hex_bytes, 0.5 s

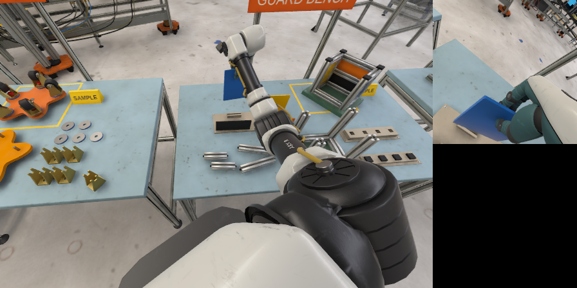R 85 466 703, 0 100 0, -16 0 99, 1, tips 14 36 124, 24 51 126, 5 53 125, -10 44 56, -21 41 53. Base. Head -35 55. Camera 766, 0 82 57, 100 0 0

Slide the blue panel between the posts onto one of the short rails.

805803801800800800FFF8008008008008008008008008008008008008077E48097FF7FF7A0800800
